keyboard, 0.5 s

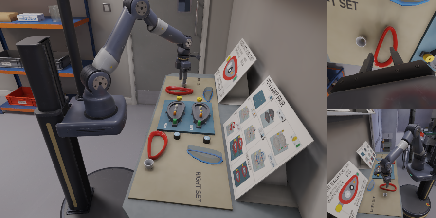R 110 539 1219, 0 100 0, 32 0 -95, 49. Base. Camera 625, 0 52 85, 100 1 0

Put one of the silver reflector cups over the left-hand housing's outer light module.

> d12 f28 w63 q5
